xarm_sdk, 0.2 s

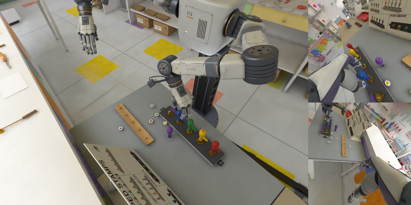R 540 -318 1113, 0 0 -100, 65 76 0, 96, tips 15 -12 123, 21 106 124, 4 106 125, -13 107 122, -28 104 102. L 481 205 961, 0 0 -100, -17 -99 0, 33, tips 15 -22 124, 24 -71 126, 6 -71 125, -10 -40 66, -22 -39 60. Base. Camera 885 500 1638, -42 -48 -77, -71 70 -5
right.set_servo_cartesian([539.9, -318.3, 1112.8, -180.0, 0.1, 139.8])
right.set_gripper_position(850)
right.move_thumb(15.0, -12.0, 123.1)
right.move_index(21.1, 105.7, 124.2)
right.move_middle(4.0, 106.3, 125.3)
right.move_ring(-12.5, 106.7, 121.6)
right.move_little(-28.1, 104.4, 102.2)
left.set_servo_cartesian([481.4, 204.7, 960.5, -180.0, 0.0, -9.9])
left.set_gripper_position(296)
left.move_thumb(14.9, -22.4, 124.3)
left.move_index(24.1, -70.7, 125.6)
left.move_middle(5.9, -71.0, 125.3)
left.move_ring(-9.9, -40.2, 66.0)
left.move_little(-21.5, -39.4, 59.5)
base.move(0.0, 0.0, 0.0)

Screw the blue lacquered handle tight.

right.set_servo_cartesian([540.0, -319.0, 1112.5, -180.0, 0.0, 139.8])
right.move_ring(-12.6, 106.7, 121.6)
left.set_servo_cartesian([481.2, 204.2, 960.6, -180.0, 0.1, -10.0])
left.set_gripper_position(192)
left.move_thumb(14.9, -31.0, 124.3)
left.move_index(24.1, -64.7, 125.6)
left.move_middle(5.9, -66.0, 125.3)
left.move_ring(-9.9, -40.3, 65.3)
left.move_little(-21.3, -39.4, 59.5)
base.move(0.0, 0.1, 0.0)
